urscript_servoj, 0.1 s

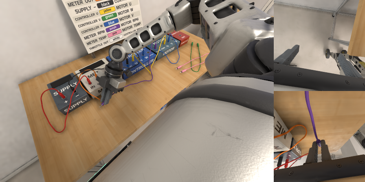R joints 92 52 -121 111 116 -39 117, 370 -117 63, -9 57 -81, -98 -17 -1, 11. L joints -25 66 51 127 83 -111 11, 294 429 216, 20 -3 -98, -15 -99 0, 110. Torso joints 477. Base. Head -43 54. Camera 93 -49 480, 43 -39 -81, -68 -73 0
servoj([1.6142, 0.9106, -2.1083, 1.9305, 2.0251, -0.6837, 2.0406]) # right
rq_move(230) # right
servoj([-0.4306, 1.1527, 0.8980, 2.2103, 1.4556, -1.9362, 0.1855]) # left
rq_move(0) # left
set_torso([0.477])
set_base([0.000, 0.000, 0.0000])
set_head([-0.7452, 0.9494])

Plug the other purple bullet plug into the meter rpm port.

servoj([1.7570, 0.8500, -2.1576, 1.9391, 2.0123, -0.7984, 2.0732]) # right
rq_move(255) # right
servoj([-0.4251, 1.1613, 0.9022, 2.2068, 1.4657, -1.9422, 0.1898]) # left
set_torso([0.473])
set_base([0.000, 0.000, 0.0004])
